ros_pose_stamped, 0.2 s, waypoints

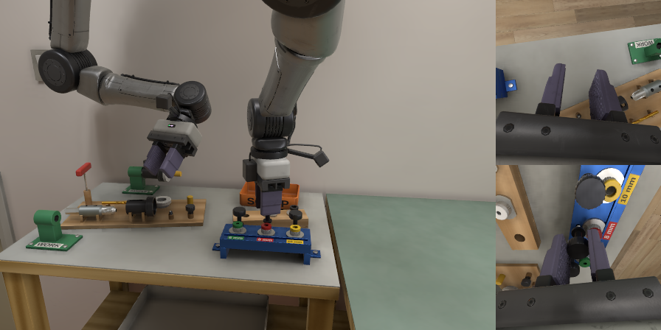R 368 26 96, 0 0 -100, 12 -99 0, 24. L 158 103 157, -41 -62 -67, -83 55 0, 31. Base. Camera 246 -599 385, 12 94 -31, 99 -13 0
right_pose: {position: {x: 0.3684, y: 0.0263, z: 0.0962}, orientation: {x: 0.998, y: 0.058, z: 0.001, w: 0.000}}
right_gripper: {position: 0.0237}
left_pose: {position: {x: 0.1575, y: 0.1030, z: 0.1567}, orientation: {x: 0.432, y: -0.805, z: 0.193, w: 0.358}}
left_gripper: {position: 0.0314}
base: {forward: 0.0000, left: 0.0000, turn_left: 0.000}

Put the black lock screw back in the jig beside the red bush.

right_pose: {position: {x: 0.3681, y: 0.0265, z: 0.0903}, orientation: {x: 0.998, y: 0.058, z: 0.001, w: 0.000}}
right_gripper: {position: 0.0142}
left_pose: {position: {x: 0.1582, y: 0.1026, z: 0.1565}, orientation: {x: 0.432, y: -0.805, z: 0.193, w: 0.358}}
base: {forward: -0.0005, left: 0.0001, turn_left: 0.000}
